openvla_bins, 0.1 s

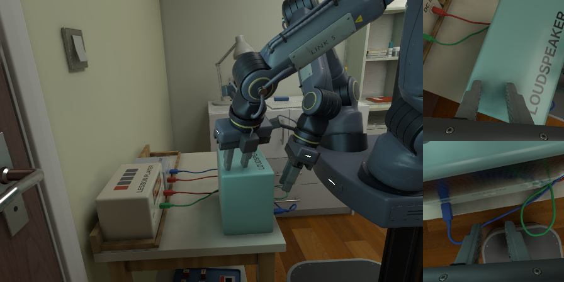R 196 113 731, -30 90 32, 6 -32 95, 30. L 57 51 637, -9 73 68, 95 -14 27, 31. Base. Camera 1176, -5 -95 -31

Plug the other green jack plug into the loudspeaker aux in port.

132 124 145 127 140 121 69 128 128 128 128 128 128 74 128 128 128
